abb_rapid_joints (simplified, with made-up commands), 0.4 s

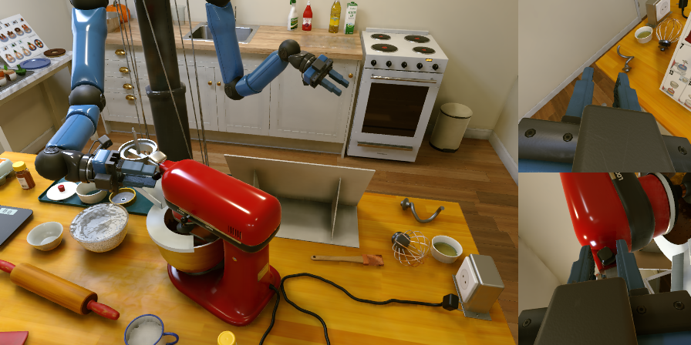R joints 14 44 51 80 -84 13, 740 -150 313, 35 92 -16, -16 -11 -98, 29. L joints 32 6 130 0 -66 -35, 533 493 361, 80 49 -34, 26 -80 -54, 27. Torso joints 838. Base. Camera 1470 -153 837, -75 29 -60, 35 94 1
T_ROB_R: MoveAbsJ [13.6,43.9,51.3,80.2,-83.5,12.6], v10, fine, tool0;
T_ROB_R: g_MoveTo 28.7;
T_ROB_L: MoveAbsJ [31.5,5.9,130.0,0.0,-66.0,-34.8], v10, fine, tool0;
T_ROB_L: g_MoveTo 27.3;
Set_torso [837.7];
Set_base [0.0,0.0,0.0];

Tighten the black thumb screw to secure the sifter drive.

T_ROB_R: MoveAbsJ [13.6,43.9,51.5,80.2,-83.6,12.8], v10, fine, tool0;
T_ROB_R: g_MoveTo 0.0;
T_ROB_L: MoveAbsJ [31.6,6.0,130.1,0.1,-66.1,-34.8], v10, fine, tool0;
Set_base [-0.1,-0.1,0.0];
